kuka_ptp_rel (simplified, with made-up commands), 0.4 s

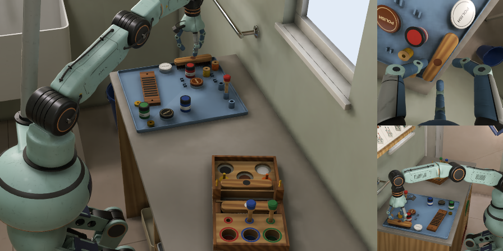R joints -38 56 28 -7 87 -51, 531 409 82, 0 -1 -100, 3 100 -1, 57, tips 0 -36 147, 31 18 147, -32 18 147. Torso joints 164. Base. Camera -55 -1416 1189, 24 75 -61, 95 -30 0

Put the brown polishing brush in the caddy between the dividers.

PTP_REL {A1 -0.04, A2 1.28, A3 -0.67, A4 -0.02, A5 -0.60, A6 0.11}
GRIP(56.8)
